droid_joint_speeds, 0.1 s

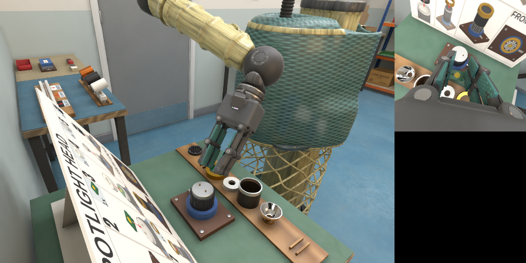R joints 116 -15 87 106 70 73 98, 460 462 107, 54 37 -76, 53 -85 -3, 29. Torso joints 458. Camera 615 840 420, -24 -83 -51, -96 26 3

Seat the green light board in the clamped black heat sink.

[-0.06, -0.27, 0.14, -0.46, 0.26, 0.45, 0.05, 0.79, -0.006]
